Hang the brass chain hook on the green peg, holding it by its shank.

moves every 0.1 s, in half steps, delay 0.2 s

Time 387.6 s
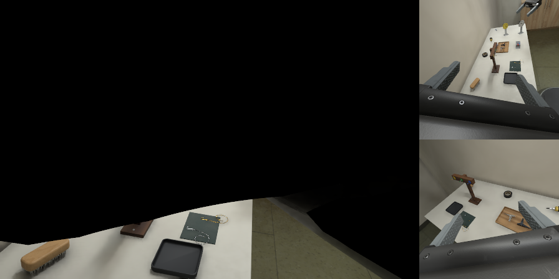C519 R524548485420541456450495587110e631548532 L479524322485534593591542500110e551516239

hold
R500494500 L500494500
R500480500e500482500 L500480500e500482500
R500464500e500464500 L500462500e500464500
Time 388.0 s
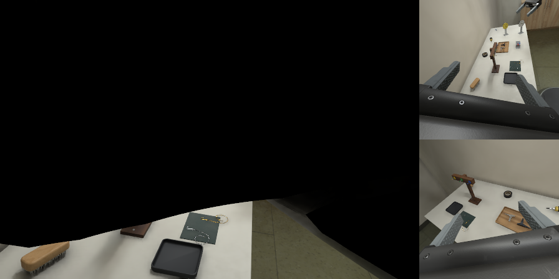C519 R524548485420541456450495587110e631548532 L479524322485534593591542500110e550516239

R500450500e499450502 L502450501e500452500
R502448501e498450504 L503448499e499452502
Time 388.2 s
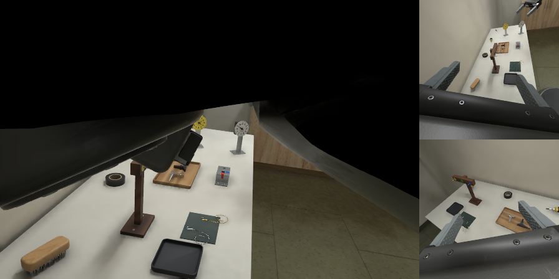C519 R524544485420541456450495587110e631545532 L478520322485533593591542500110e550512239

R502450501e499452502 L500450500e499456502
R500456500e500456500 L500456500e500456500
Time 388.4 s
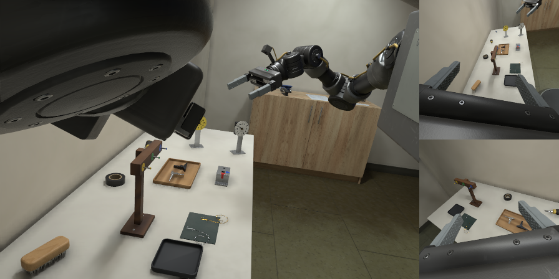C519 R524539485420541456450495587110e631539533 L479514322485534593591542500110e550507239

R498462499e501460498 L500462500e501458498
R500474500e503472495 L500476500e503464499
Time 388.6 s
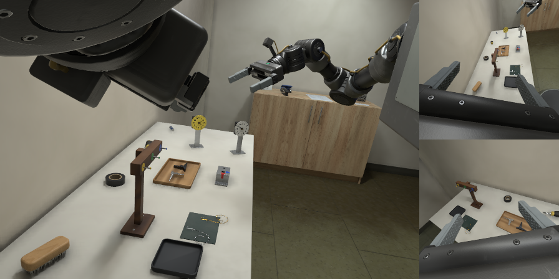C519 R524534485420541456450495587110e631535533 L479509322485533593591542500110e550503239

hold
hold
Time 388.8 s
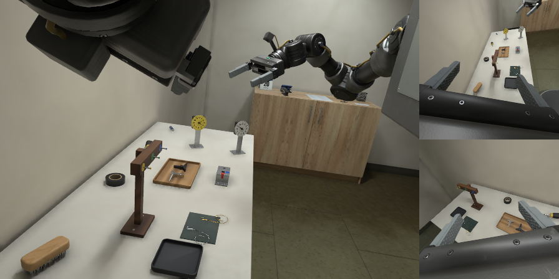C519 R524531485420541456450495587110e631531532 L479506322485534593591542500110e550499239

L500500500
hold
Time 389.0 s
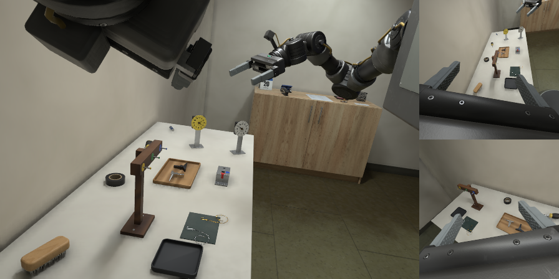C519 R525531485420541456450495587110e631531532 L479507322485534593591542500110e551498239

hold
R499514477501502498500
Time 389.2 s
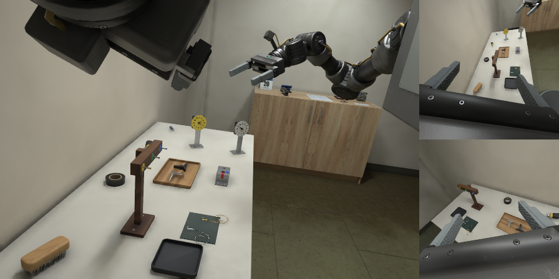C519 R524531485420541456450495587110e631531532 L478506322485534593591542500110e551498239

R496532452500506496500
R492548432500508491500
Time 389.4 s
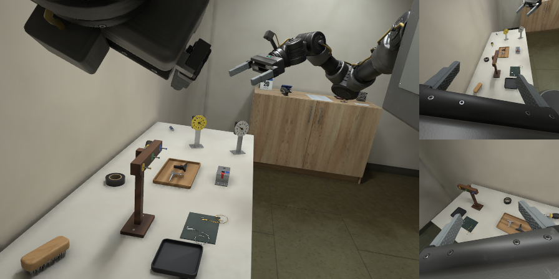C519 R524532484420542457451495587110e631532532 L479506322485534593591542500110e551498239

R489558421501510489500
R489566416503512490500
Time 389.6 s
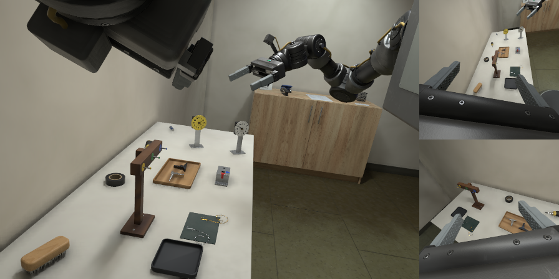C519 R524537477420544459453496588110e627535530 L479506322485534593591542500110e551498239

R489570416503512490493
R488570418501512489500
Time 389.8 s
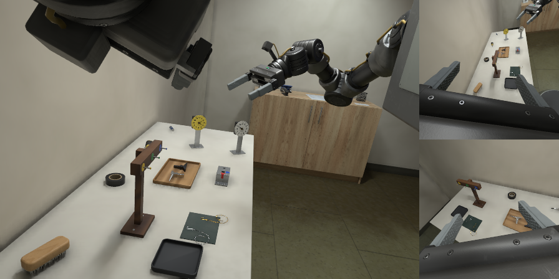C519 R522544468420547463457497590110e620541526 L478506322485534593591542500110e551498239

R490572419502512488485
R492574418502514488500
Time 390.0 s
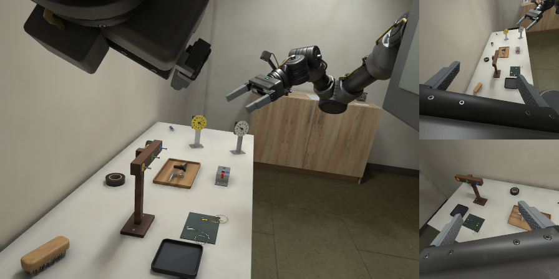C519 R521551460420550467461498592103e614548520 L479506322485534593591542500110e551498239

R495574422502514488492
R496578425501514485500e457554424
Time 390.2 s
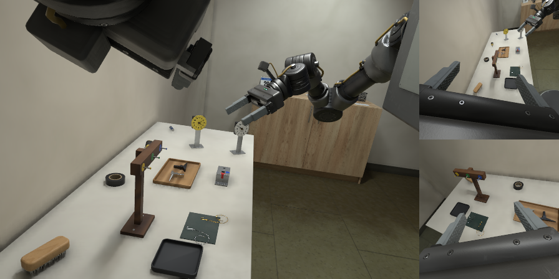C519 R520559451421554471465499594094e607554513 L479506322485534593591542500110e551498239

R495580431501516485491e474556415
R492576441502514488500
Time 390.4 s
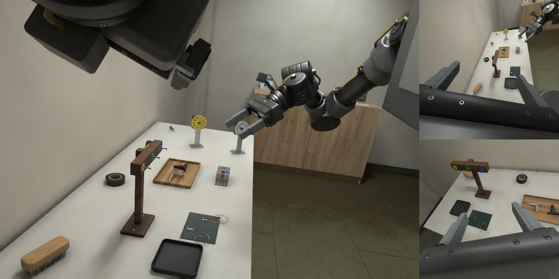C519 R519567443422558475470500595086e603560505 L478506321485534593591542500110e551498239

R492568452502512488500
R492562461501512489495e565568390
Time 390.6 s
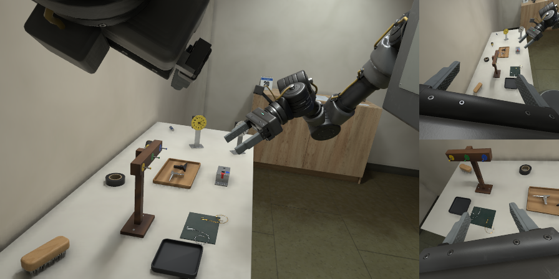C519 R518575437424562480475501597077e603567495 L478506322485534593591542500110e551498239

R490554472502510492500e575554409
R494552481502510492500e552524463
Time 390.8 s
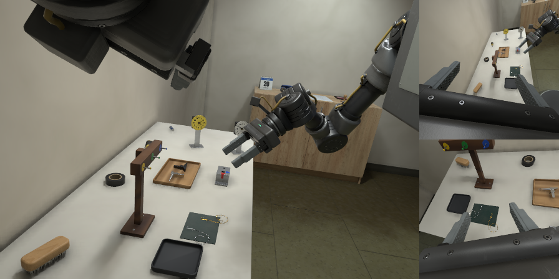C519 R517581432426565483479501598072e608574484 L478506322485534593591542500110e551498239

R493542487501510494500
R492544493501510494500
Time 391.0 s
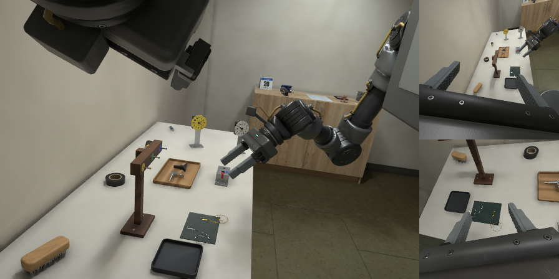C519 R517587429428568486482501598072e614577478 L479506321485534593591542500110e551499239

R486560492503512490500
R481584489502516488500e447484510
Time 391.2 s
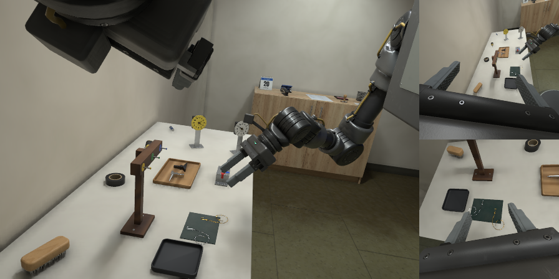C519 R516591428429570489485501599072e611575482 L479506321485533593591542500110e551498239

R482586490502516488500e460496485
R487568495503512490500e479504477
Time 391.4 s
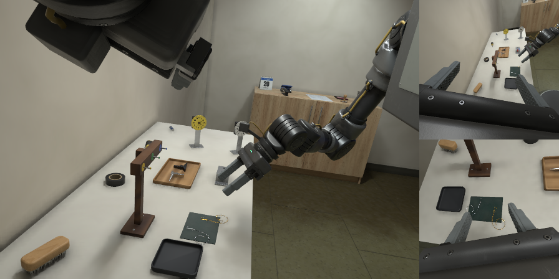C519 R514600427432573493491501600072e606574484 L478506322485534593591542500110e551498239

R492540498501508494500
R497516501
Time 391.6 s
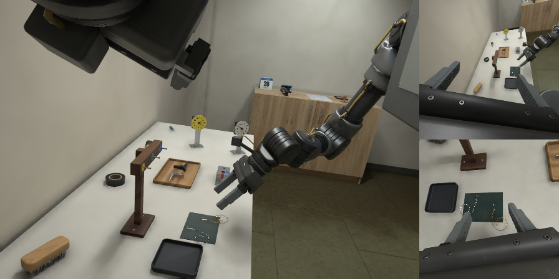C519 R512608426435576497495500600072e604574481 L478506321485534593591542500110e551498239

hold
hold
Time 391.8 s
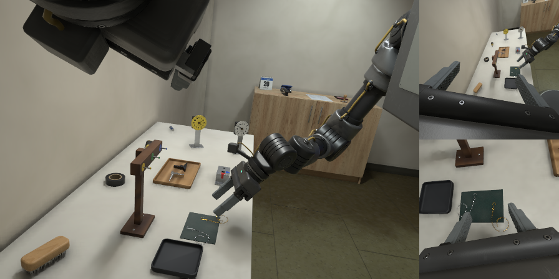C519 R512610426436577498497500600072e603574480 L479506321485534593591542500110e551498239

hold
R508508511500500500460
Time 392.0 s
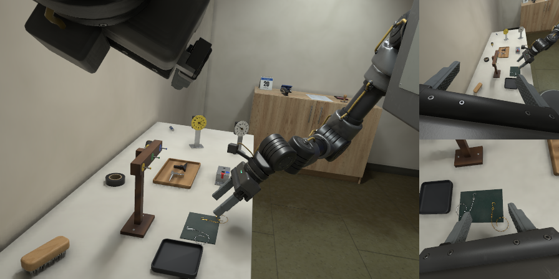C519 R512610426436576498497500600072e603574480 L479506322485534593591542500110e551498239

R514516524500500500460
R519524531500500500460
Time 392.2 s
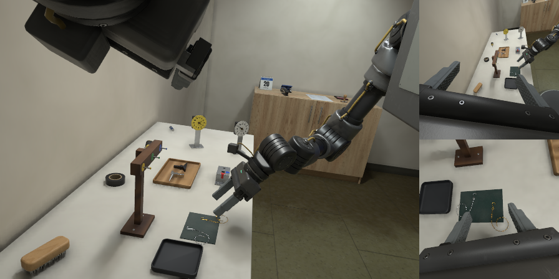C519 R512610426436576498497500600072e604574481 L478506321485534593591542500110e551498239

R520526529500500500460
R520530527500500500464
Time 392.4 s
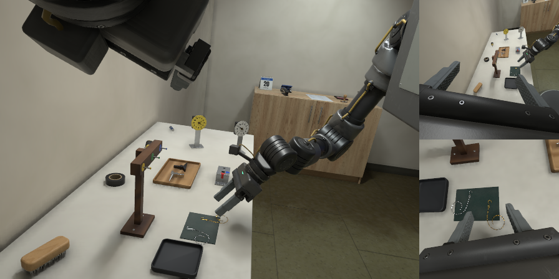C519 R514613430436577498497500600050e607574483 L479506321485534593591542500110e551498239

R515532522
R508530514
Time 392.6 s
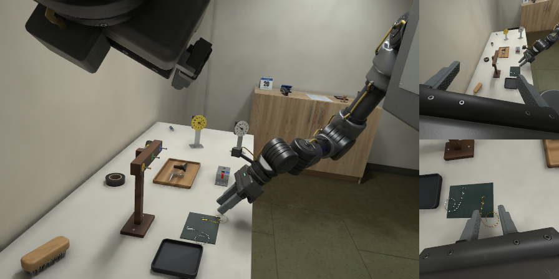C519 R516616432436577498497500600026e610574485 L479506322485534593591542500110e551498239

R505526507
R504516502
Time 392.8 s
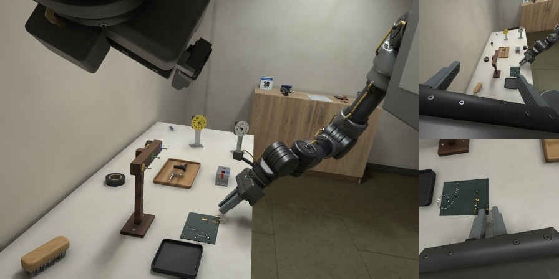C519 R517619434436577498497500600014e612574486 L479506322485534593591542500110e551498239

R502510501
hold
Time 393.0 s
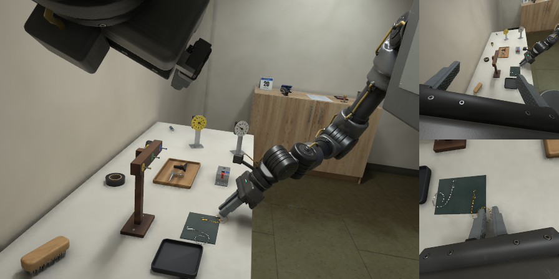C519 R518621434436577498497500600014e612574486 L479506322485534593591542500110e551498239

hold
R500500500500500500492
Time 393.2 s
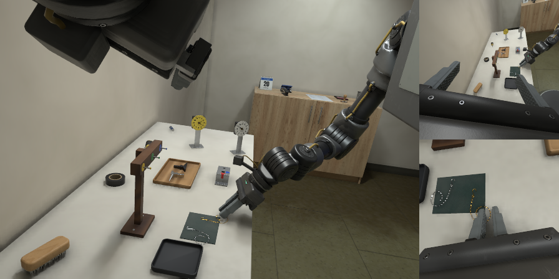C519 R518621434436577498497500600014e612574486 L479506322485534593591542500110e551498239

hold
R500500500
hold
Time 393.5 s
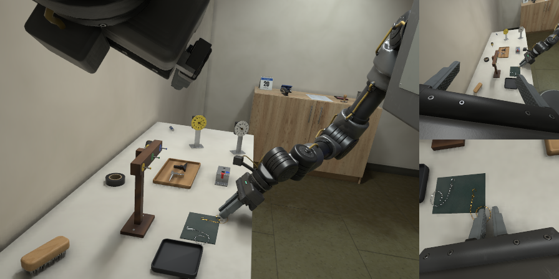C519 R518622434436577498497500600012e612574486 L479506322485534593591542500110e551498239

hold
hold
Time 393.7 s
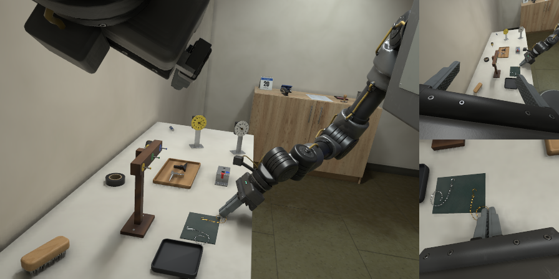C519 R518622434436577498497500600003e612574486 L479506322485534593591542500110e551498239

R503494499
R505490498
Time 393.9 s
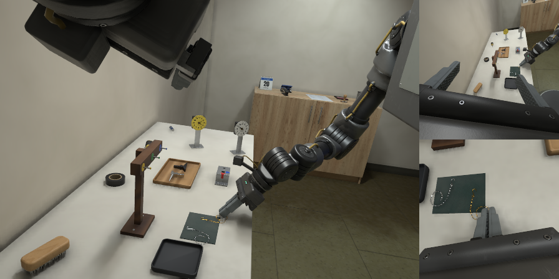C519 R518622434436577498497500600003e612574486 L479506322485534593591542500110e551498239

R516492495
R529498493
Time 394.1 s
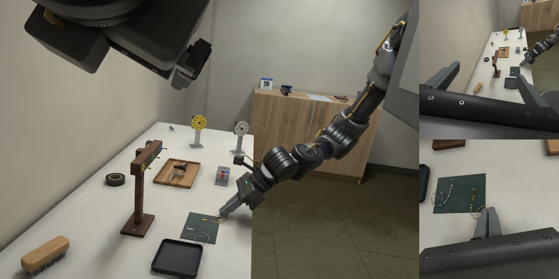C519 R518620434436577498497500600003e612574486 L479506322485534593591542500110e551498239

R540500490
R546500487e514500503
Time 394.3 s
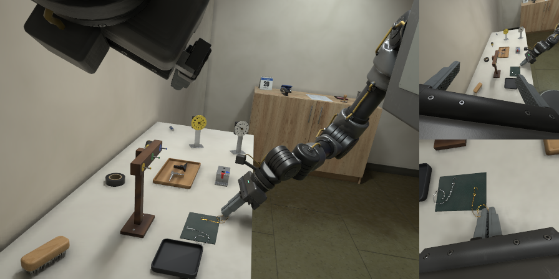C519 R521620433436577498497500600003e613574487 L478506322485534593591542500110e551498239

R546498482e513502498
R547500480
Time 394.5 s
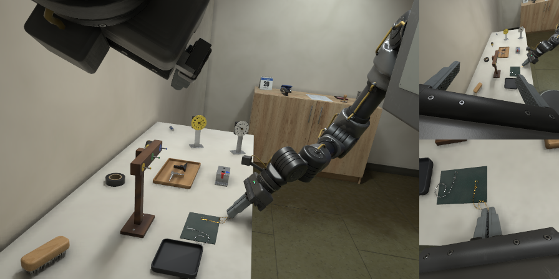C519 R526620432436576498497500600003e615574488 L479506322485534593591542500110e551498239

R540502481e494500499
R531502485e483496502
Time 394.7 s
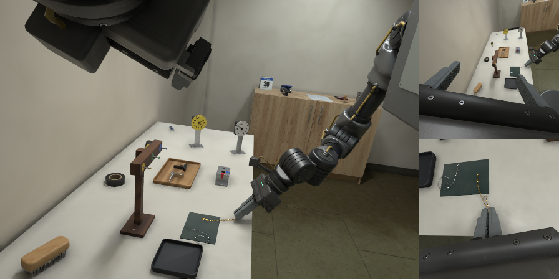C519 R530620430436576498497500600003e616574487 L479506322485534593591542500110e551498239

R521500491e484498500
R516500493e494500494
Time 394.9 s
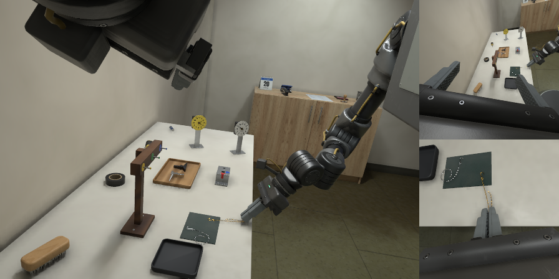C519 R534620428436576498497500600003e614573488 L479506321485534593591542500110e551498239

R510502494
R505500496
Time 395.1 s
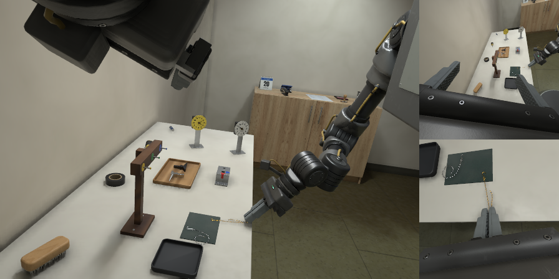C519 R536620428436576498497500600003e614573488 L478506322485534593591542500110e551498239

hold
hold
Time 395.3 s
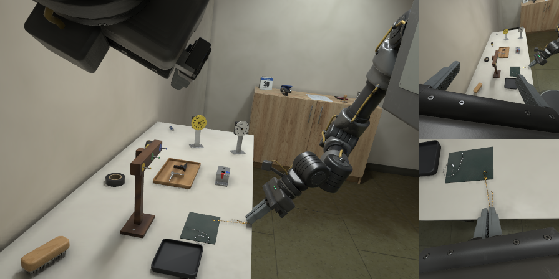C519 R536620427436576498497500600003e614574487 L479506322485534593591542500110e551498239

R500500500
hold
hold
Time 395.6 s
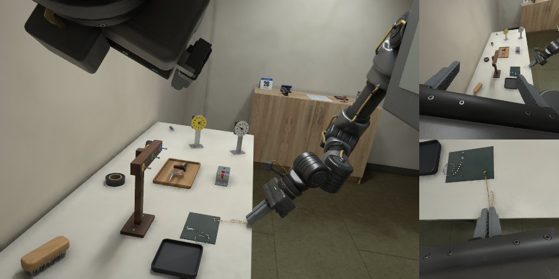C519 R536620427436576498497500600003e614574487 L478506322485534593591542500110e551498239

R507500499
R512500500
R510500499
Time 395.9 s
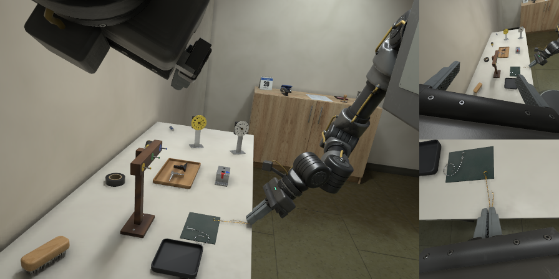C519 R536620427436576498497500600003e614574487 L479506322485534593591542500110e551498239

R507500499
hold
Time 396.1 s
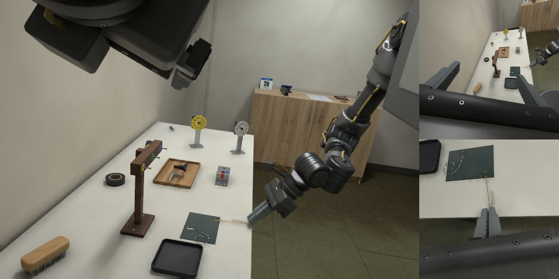C519 R538620427436576498497500600003e614574487 L479506322485534593591542500110e551498239

hold
hold
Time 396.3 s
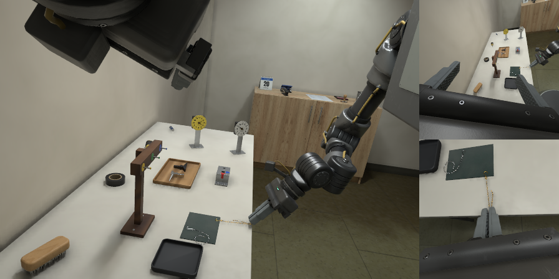C519 R538620427436576498497500600003e615574487 L479506322485534593591542500110e551498239

R478500502
R462500507500500500512
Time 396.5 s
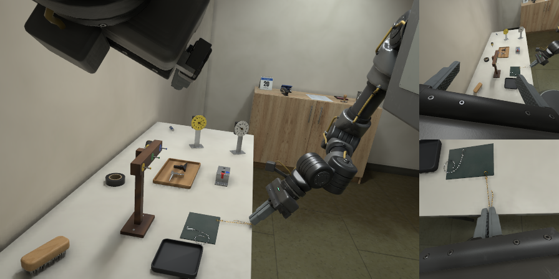C519 R538620427436576498497500600003e615574487 L479506322485534593591542500110e551498239

R468500508
R489500503
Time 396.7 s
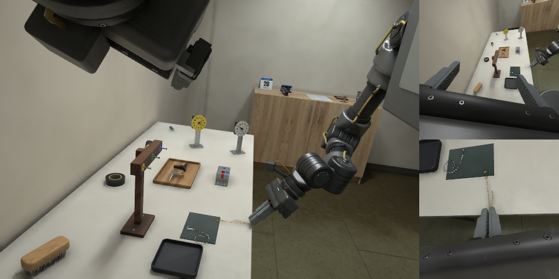C519 R536620427435576498497500600003e613573487 L479506321485534593591542500110e551498239

R498498499500500500500
R501498498501500498500
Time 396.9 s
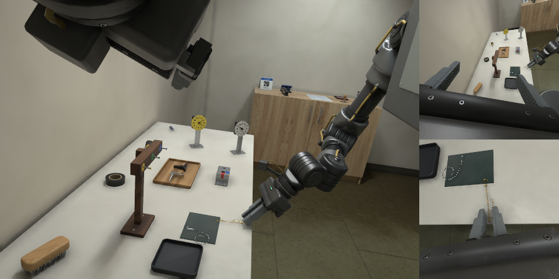C519 R533620428436577498497500600015e612573488 L478506322485534593591542500110e551498239

R498494499500502488500
R493490496497506476507
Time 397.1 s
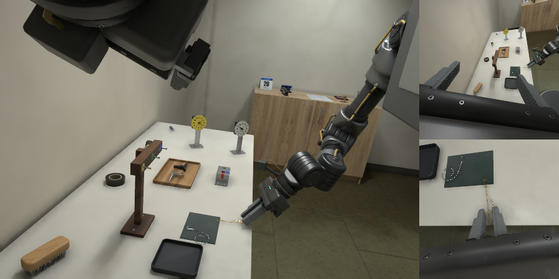C519 R533620428436577498497500600015e612573487 L479506322485534593591542500110e551498239

R484488496497508469500
R479492500498510467521
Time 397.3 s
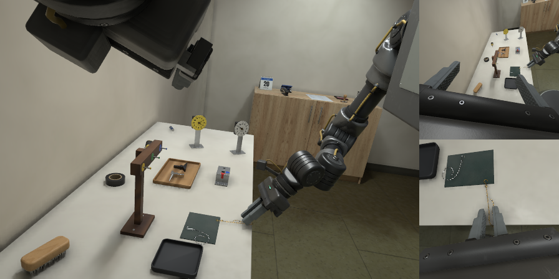C519 R533620427440580499498500600015e612574486 L479506321485534593591542500110e551498239

R477496504499510468500
R473498503499508468500
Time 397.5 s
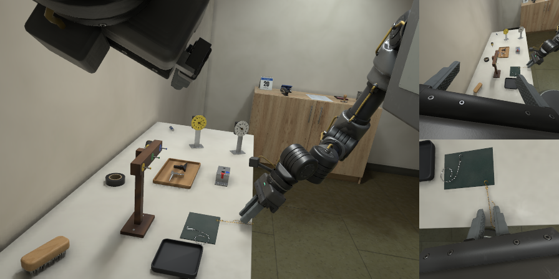C519 R530618427450586500502501600028e617579474 L478506322485534593591542500110e551498239

R467502502499508465500e458510386
R467504502497510464500
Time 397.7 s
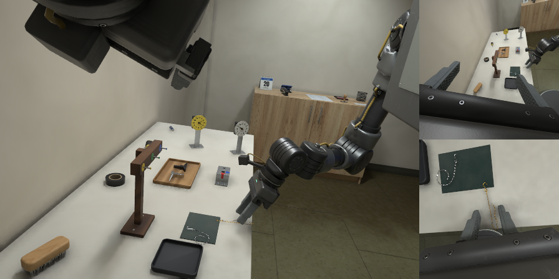C519 R528618427460592501505501600036e616582461 L479506321485534593591542500110e551498239

R469504503498510467500
R474504502498510467500
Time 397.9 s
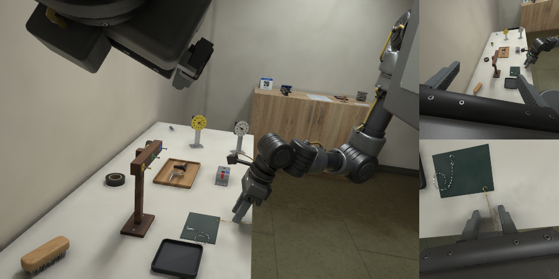C519 R525619427472596501508501600036e610582450 L479506321485534593591542500110e551498239

R482504499499508468500
R489502499499506472500
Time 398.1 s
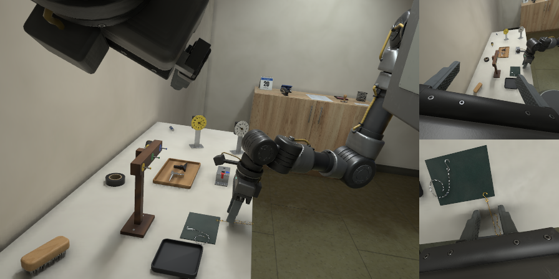C519 R522619428484599501512501599036e603580445 L478506322485534593591542500110e551498239

R496502500498504483500
hold
